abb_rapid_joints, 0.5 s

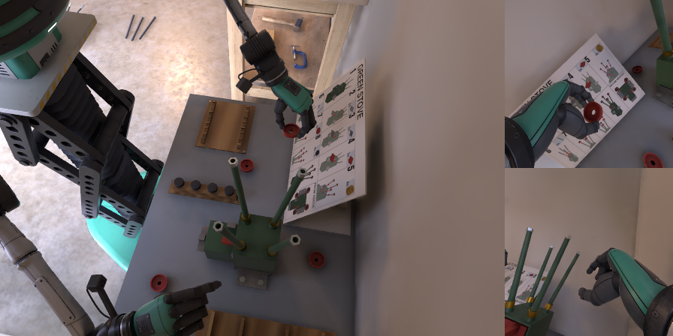R joints -4 12 32 67 130 -75 -103, 430 -360 273, 75 58 -30, 38 -2 92, 20, tips 15 23 124, 15 71 125, 7 43 74, -10 40 66, -21 39 60. L joints 53 34 -82 83 31 -38 52, 541 63 215, 7 -13 -99, -94 31 -11, 35, tips 15 -20 124, 24 -71 125, 6 -69 125, -10 -42 56, -22 -42 51. Torso joints 447. Base. Camera 511 -445 883, -7 49 -87, 99 17 2
T_ROB_R: MoveAbsJ [-3.9,12.2,32.5,66.5,129.8,-74.7,-102.7], vmax, fine, tool0;
T_ROB_R: g_MoveTo 19.6;
T_ROB_R: Set_thumb [14.9,22.6,124.5];
T_ROB_R: Set_index [14.9,71.1,125.0];
T_ROB_R: Set_middle [6.5,43.4,74.1];
T_ROB_R: Set_ring [-9.8,39.7,66.1];
T_ROB_R: Set_little [-21.1,38.9,59.7];
T_ROB_L: MoveAbsJ [52.9,34.1,-81.6,83.4,30.7,-37.7,52.5], vmax, fine, tool0;
T_ROB_L: g_MoveTo 35.2;
T_ROB_L: Set_thumb [15.2,-20.2,124.3];
T_ROB_L: Set_index [24.1,-71.4,125.3];
T_ROB_L: Set_middle [5.5,-69.5,125.0];
T_ROB_L: Set_ring [-10.4,-42.0,56.3];
T_ROB_L: Set_little [-21.9,-41.7,51.0];
Set_torso [446.7];
Set_base [0.0,0.0,0.0];

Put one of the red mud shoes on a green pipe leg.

T_ROB_R: MoveAbsJ [-3.9,12.2,32.5,66.7,129.8,-74.7,-102.6], vmax, fine, tool0;
T_ROB_R: g_MoveTo 19.8;
T_ROB_R: Set_thumb [14.8,22.7,124.5];
T_ROB_R: Set_index [14.8,70.8,125.0];
T_ROB_R: Set_middle [6.5,43.5,74.3];
T_ROB_R: Set_ring [-9.8,39.8,66.1];
T_ROB_R: Set_little [-20.9,38.8,59.8];
T_ROB_L: MoveAbsJ [65.5,27.1,-83.1,83.2,49.2,-36.3,38.6], vmax, fine, tool0;
T_ROB_L: g_MoveTo 19.7;
T_ROB_L: Set_thumb [17.3,-43.8,118.4];
T_ROB_L: Set_index [22.6,-60.0,122.8];
T_ROB_L: Set_middle [6.1,-59.2,121.5];
T_ROB_L: Set_ring [-10.6,-42.2,56.1];
T_ROB_L: Set_little [-21.2,-40.8,51.7];
Set_base [0.0,0.2,0.0];
